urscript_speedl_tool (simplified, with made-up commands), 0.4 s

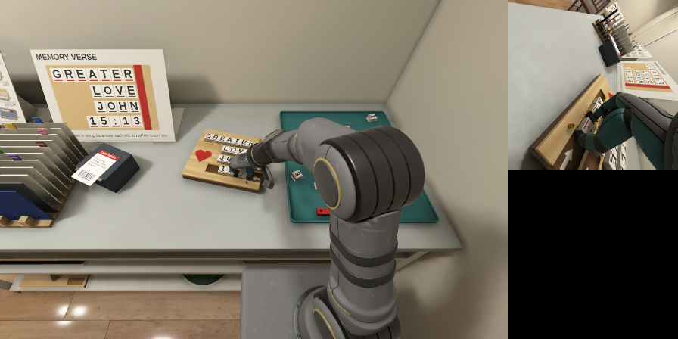R -37 595 440, 6 97 24, -97 0 24, 14, tips 13 20 104, 13 55 105, 6 37 52. Base. Head 0 53. Camera 634, 0 79 61, 100 0 0

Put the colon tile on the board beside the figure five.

speedl(in_tool([-0.011, 0.000, -0.041, 0.00, 0.00, 0.00]), a=5)
rq_move(193)
set_thumb([-0.002, -0.017, 0.000])
set_index([0.000, 0.020, 0.001])
set_middle([0.000, -0.001, 0.005])
set_base([0.000, 0.000, 0.000])
set_head([0.00, 0.00])
